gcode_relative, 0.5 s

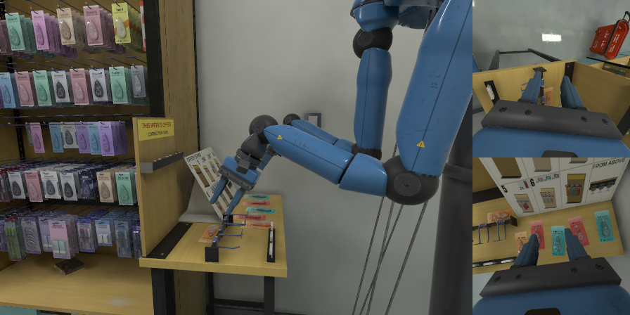R 446 -401 211, 57 0 -82, 0 -100 0, 52. L 524 72 189, 49 4 -87, 86 -17 48, 40. Base. Camera 384 719 410, 15 -98 -14, -99 -15 -2

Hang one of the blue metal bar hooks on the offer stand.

T2 G91 G1 X5.4 Y-41.8 Z1.7 A22.9 B6.6 C-40.8 S40.2
